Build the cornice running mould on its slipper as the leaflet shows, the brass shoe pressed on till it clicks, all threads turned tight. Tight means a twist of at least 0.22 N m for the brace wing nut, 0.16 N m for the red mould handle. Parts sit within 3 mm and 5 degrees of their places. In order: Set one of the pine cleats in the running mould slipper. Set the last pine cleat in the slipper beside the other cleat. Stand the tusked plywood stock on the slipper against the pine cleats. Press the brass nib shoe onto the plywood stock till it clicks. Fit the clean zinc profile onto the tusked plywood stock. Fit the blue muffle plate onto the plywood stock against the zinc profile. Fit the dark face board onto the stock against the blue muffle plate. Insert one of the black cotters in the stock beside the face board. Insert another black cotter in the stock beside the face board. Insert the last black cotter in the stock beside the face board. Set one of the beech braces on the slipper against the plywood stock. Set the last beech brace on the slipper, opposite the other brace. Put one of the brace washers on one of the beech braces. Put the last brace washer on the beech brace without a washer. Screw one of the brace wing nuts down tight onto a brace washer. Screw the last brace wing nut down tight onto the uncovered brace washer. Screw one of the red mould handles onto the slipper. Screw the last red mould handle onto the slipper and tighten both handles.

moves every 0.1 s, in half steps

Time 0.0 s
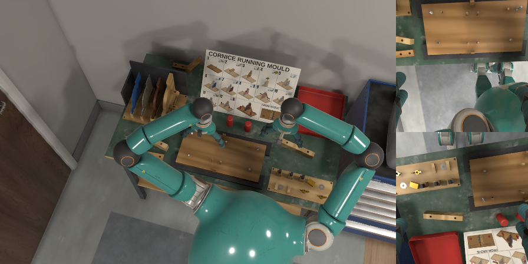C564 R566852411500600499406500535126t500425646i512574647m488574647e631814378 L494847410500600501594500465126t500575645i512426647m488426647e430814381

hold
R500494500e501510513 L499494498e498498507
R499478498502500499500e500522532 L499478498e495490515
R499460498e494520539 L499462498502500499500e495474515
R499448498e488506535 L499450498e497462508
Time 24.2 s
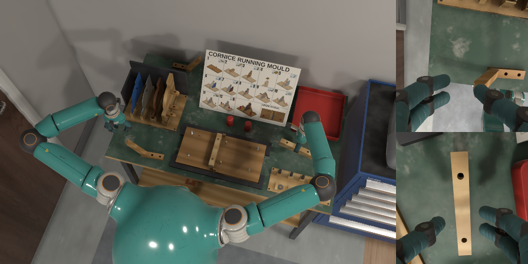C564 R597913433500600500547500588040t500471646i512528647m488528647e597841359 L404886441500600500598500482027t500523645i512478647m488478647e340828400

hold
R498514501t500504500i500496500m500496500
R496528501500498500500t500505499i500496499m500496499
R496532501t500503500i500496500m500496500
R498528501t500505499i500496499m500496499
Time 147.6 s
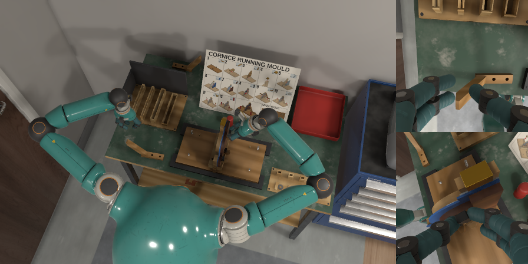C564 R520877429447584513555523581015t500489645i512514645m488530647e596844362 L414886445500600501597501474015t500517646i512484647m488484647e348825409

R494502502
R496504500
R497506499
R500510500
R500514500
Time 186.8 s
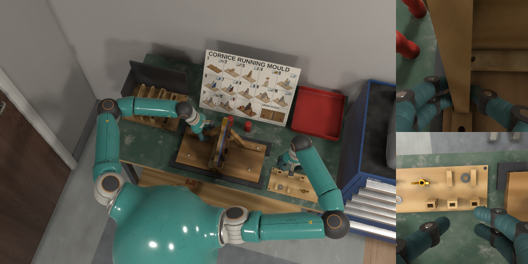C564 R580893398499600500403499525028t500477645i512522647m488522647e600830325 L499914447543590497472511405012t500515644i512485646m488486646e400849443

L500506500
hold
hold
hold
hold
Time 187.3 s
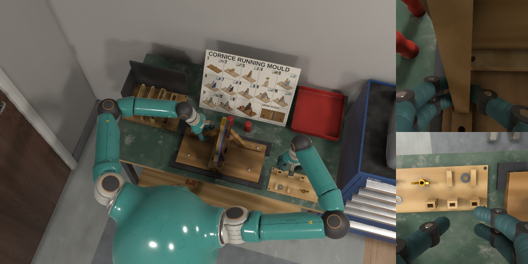C564 R580893398499600500403499525028t500477645i512522647m488522647e600830325 L499915447543590497472511405012t500515644i512485646m488486646e400850443

Lt500482492i500516494m500516494
Lt500492497i500507498m500507498
Lt500501500i500499500m500499500
Lt500502500i500498500m500498500
Lt500503500i500497500m500497500
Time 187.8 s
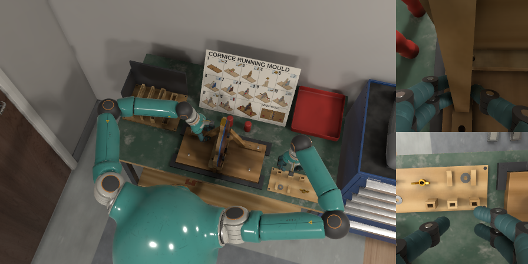C564 R580893398499600500403499525028t500477645i512522647m488522647e600830325 L499915447543590497472511405017t500517645i512483647m488484646e400850443

Lt500503500i500496500m500496500
Lt500504500i500496500m500495500
hold
Lt500503500i500498500m500497500
hold
Li500499500
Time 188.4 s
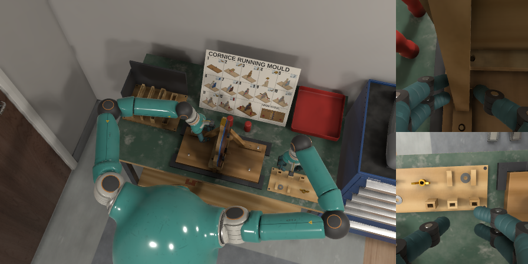C564 R580893398499600500403499525028t500477645i512522647m488522647e600830325 L499914447543590498472511405027t500523645i512478647m488479647e400850443

Lt500501501
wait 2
R493518492504500509500t500499500i500501500m500501500 L492484501
R483538485505500519500 L483466500
R477556479506500528500 L474448499
R472568477508500531500 L466442500501494502500
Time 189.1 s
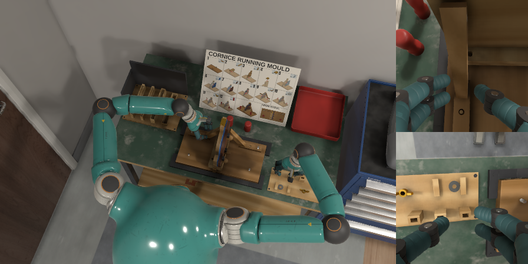C564 R576902394484599504405483525030t500476645i512523647m488523647e599828320 L495906447543590498472511405028t500523646i512478647m488478647e396846442

R474572476508502531500 L441446497498474507500
R477566479509502529500 L419456495499454513500
R481552484507500523500 L405462494498446516500e439446474
R487540488504500516500 L404462494496444517500e442446471
R493522494503500507500 L404464494493444516500
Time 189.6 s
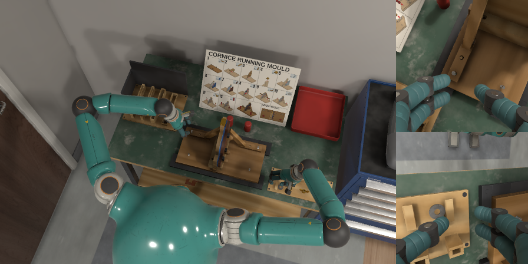C564 R570916390463593509411462525030t500476645i512523647m488523647e598828317 L472895447530595513515508401028t500523646i512478647m488478647e381833436

L404468494491442516500
L402468495491442514500
L402474495489442515500
L400480498488442513500
L400484498487442511500
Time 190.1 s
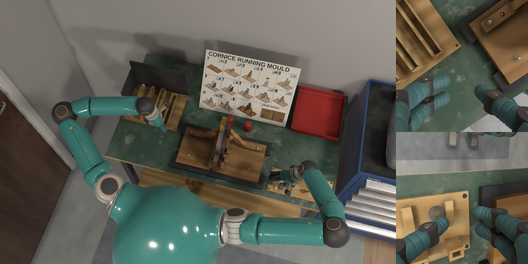C564 R570917390463592510411462524030t500476645i512523647m488523647e598828317 L444888446511598515563505423028t500523646i512478647m488478647e365827427

L400488496485440510500e443488453
L400492498484442508500e446490450
L403496499483444506500
L409500498485448506500
L429500499489458504500
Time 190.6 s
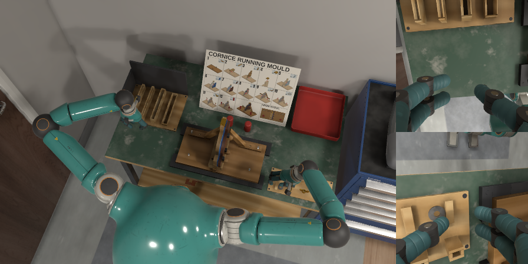C564 R570917390463592510411462524030t500476645i512523647m488523647e598828317 L418886445500600504593501464028t500523646i512478647m488478647e351826413

L448500499492470501500
L474500499496484501500
L492500501
L501500502498500501500
hold
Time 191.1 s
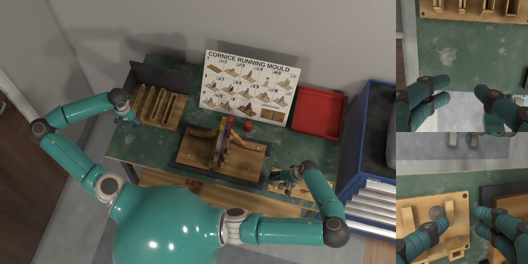C564 R570917390463592510411462524030t500476645i512523647m488523647e598828317 L413886445500600500597500474028t500523646i512478647m488478647e347826409

hold
R500514500
R500526500
R500526500
R500520500
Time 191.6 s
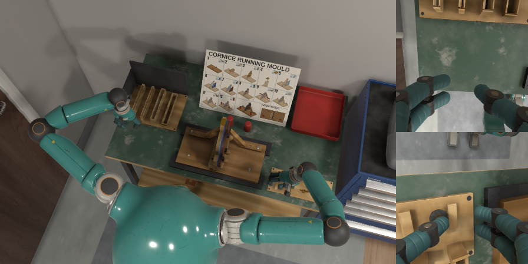C564 R570921390463592510411462524030t500476645i512523647m488523647e599829319 L413886445500600500596501474028t500523646i512478647m488478647e347826409

R500514500
R500510500
R503508497
R505506492499500503500t500499501 L500502500
R508504486t500497502
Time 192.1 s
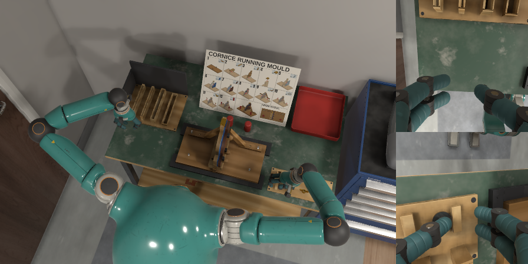C564 R571923389463592510411461524026t500479644i512523647m488523647e599830319 L413886445500600500596501474028t500523646i512478647m488478647e347826409

R511504483
R509504486t500494502
R507504491t500493502
Rt500492503
R503502497t500491503
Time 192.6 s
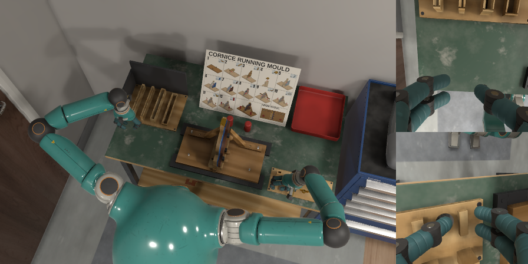C564 R573922387462592510411461524026t500480645i512523647m488523647e598828317 L413886445500600500596500474028t500523646i512478647m488478647e347826409

R501496497
R501488497t500491502
R502476499t500492502
R500468500t500497500
R498468501t500503499
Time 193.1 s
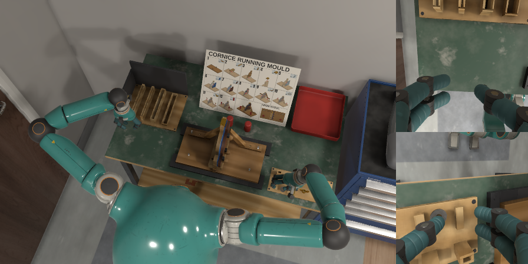C564 R573917386463592510411461524035t500471647i512523647m488523647e597826316 L413886445500600500596501474028t500523646i512478647m488478647e347826409

R500472500t500505498
R500484500
R500494500t500503499
hold
hold
R500486500
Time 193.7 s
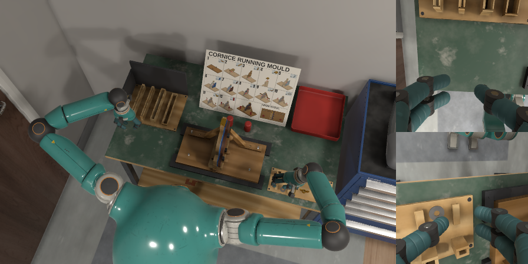C564 R573914386462592510411461524030t500476645i512523647m488523647e596824314 L413886445500600500596501474028t500523646i512478647m488478647e347826409

R500472500
R500478500
hold
hold
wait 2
Rt500497501i500503501m500503501
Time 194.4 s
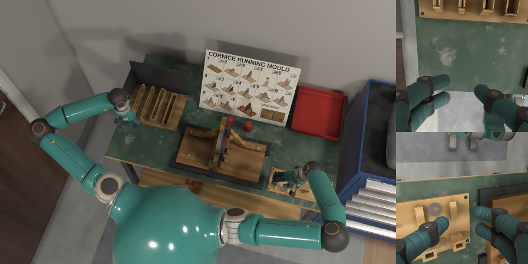C564 R573910386462592510411461524030t500476645i512523647m488523647e595823313 L413886445500600500596501474028t500523646i512478647m488478647e347826409

Rt500485505i500515504m500515504
Rt500467505i500531504m500533504
Rt500459501i500544500m500539501
Rt500466496i500534497m500536496
Ri500523495m500523495
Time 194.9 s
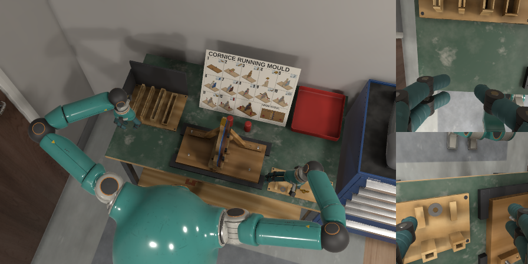C564 R573910386462592510411461524117t500432648i512566649m488566649e595823313 L413886445500600500596501474028t500523646i512478647m488478647e347826409

Rt500488496
Rt500493498
hold
Rt500499500
R500500500499496498500t500510500i500492500m500492500
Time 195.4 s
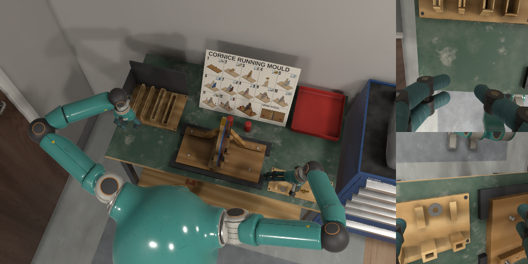C564 R573910386462592510411461524126t500424645i512573647m488574647e595823313 L413886445500600500596501474028t500523646i512478647m488478647e347826409

R503500501500488496500t500513500i500488500m500488500
R503502501500480496500t500511500i500488500m500489500
R503502501500476494500t500509499i500489499m500490499
R503502501500474494500t500507500i500489500m500489500
R503504501499470492500t500506500i500488500m500489500
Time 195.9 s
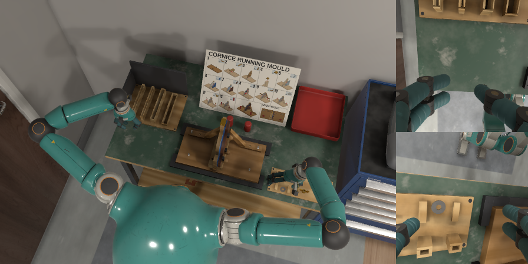C564 R573911386466594502406466505096t500441646i512554647m488555647e597825316 L413886445500600500596501474028t500523646i512478647m488478647e347826409

R503504501499468492500t500506500i500488499m500488500
R503502501501466491500t500507500i500488495m500489497
R503502501501466491500t500508500i500488490m500489493
R503504501501466491500t500508500i500487486m500487487
R503504501501466491500t500509497i500489488m500488486
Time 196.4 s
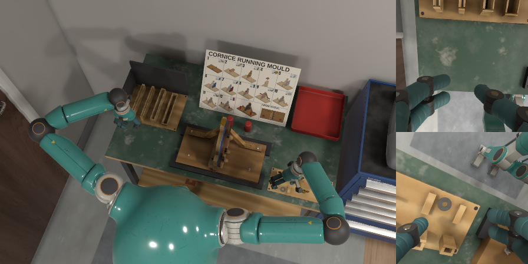C564 R574912386475597493407474475066t500452646i512533635m488535637e599829320 L413886445500600500596501474028t500523646i512478647m488478647e347826409

R502504499503466492500t500509493i500490493m500489490
R502504499503466492500t500509490i500490498m500490496
R502504499503466492500t500512487i500495500m500494499
R503504501503466492500t500511490i500495500m500495500
R503504501503466492500t500509494i500495500m500495500
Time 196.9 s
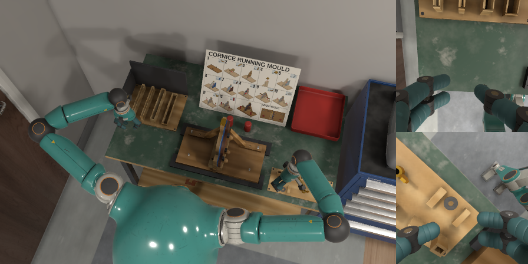C564 R575913386485598490418482445037t500469631i512523631m488524631e600831322 L413886445500600500596501474028t500523646i512478647m488478647e347826409

R502502499506466493500t500506498i500496500m500495500
R502502499506468493500t500505500
R502504499506468493500t500506500
R502504499506466493500t500504499i500499499
R502504499506466493500t500506498i500497499m500497499
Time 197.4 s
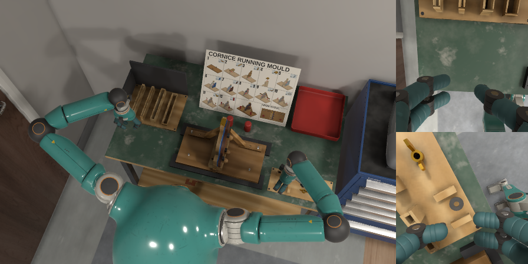C564 R576914386493600493439490422026t500477629i512519630m488520630e600831322 L413886445500600500596501474028t500523646i512478647m488478647e347826409

R504504499507466495500t500500499i500499500m500499500
R504504499507466497500t500503499i500497499m500497499
R502504499507468495500t500501501i500501500m500501500
R502508499505470496500
R502512499506474498500i500502501m500502501
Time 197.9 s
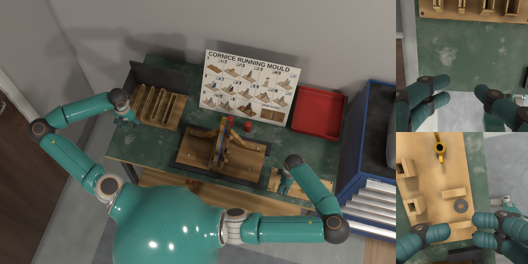C564 R577915386498600498465497406022t500480629i512519630m488519630e599830321 L413886445500600500596501474028t500523646i512478647m488478647e347826409

R502514499506478498500
R502518499504486499500
R502522499502492499500
R500524500
R500520500
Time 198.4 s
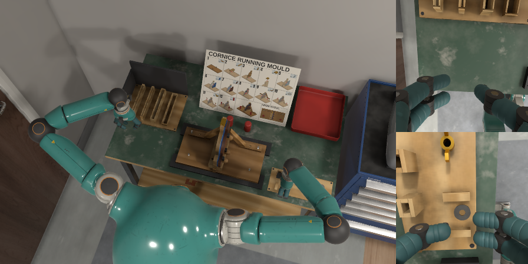C564 R577921386499600500474500403023t500480629i512519631m488519631e599831321 L413886445500600500596501474028t500523646i512478647m488478647e347826409

hold
R500502500
hold
hold
R500516500
R497530499
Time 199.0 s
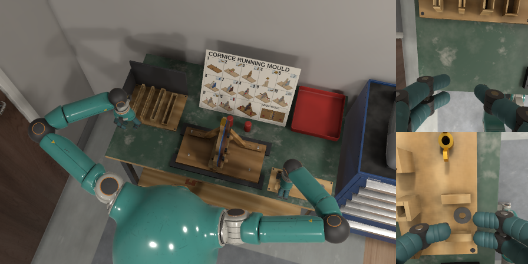C564 R577924386499600500474500403023t500480629i512519631m488519631e600832322 L413886445500600500596501474028t500523646i512478647m488478647e347826409

R497534499
R500526500501502502500
R500520500
R500514500500500500500
hold
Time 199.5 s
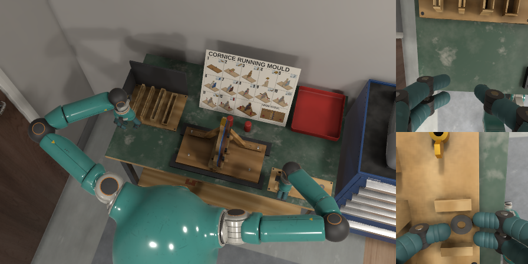C564 R577929386499600500473500404022t500480629i512519630m488519630e601835323 L413886445500600501596500474028t500523646i512478647m488478647e347826409

hold
Rt500505500i500496500m500496500
Rm500495500
Rt500505500i500495500
R500504500i500496501m500496501
Rt500498500i500500501m500496500
